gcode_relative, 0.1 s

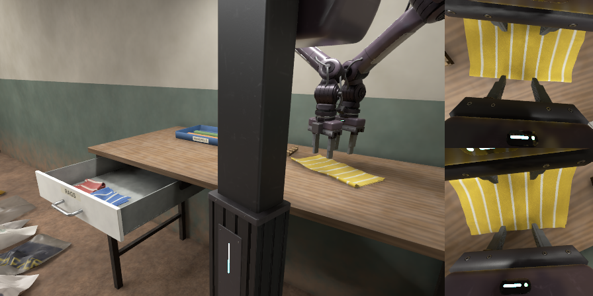R 440 41 924, -6 1 -100, 25 97 0, 55. L 340 66 924, 5 -1 -100, -25 -97 0, 55. Base. Camera -515 -378 1202, 62 73 -28, 76 -65 0

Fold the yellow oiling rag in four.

T1 G91 G1 X0.5 Y-0.4 Z-8.9
T2 G91 G1 X0.2 Y-0.4 Z-8.7 A0.0 B0.0 C0.0 S56.3
